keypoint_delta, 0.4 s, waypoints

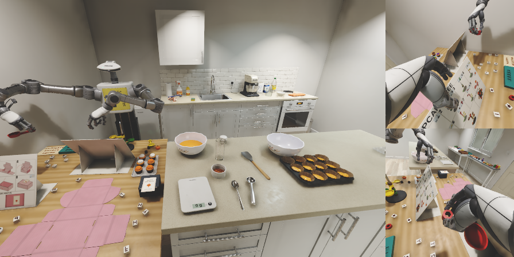R -1078 429 968, 22 92 33, 83 0 -56, 19, tips 16 32 134, 27 67 135, 6 68 135, -11 47 61. L -663 428 1025, -30 92 24, 62 0 78, 62, tips 12 -12 134, 25 -90 135, 7 -89 135, -11 -43 71. Base. Camera 779, 0 41 91, 100 1 0

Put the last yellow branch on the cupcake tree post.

R500500501512499492489499508t499514496i498492498m500493497r500499500 L501499501497501497503501504t500500500i500500500m500500500r500500500 B403535578
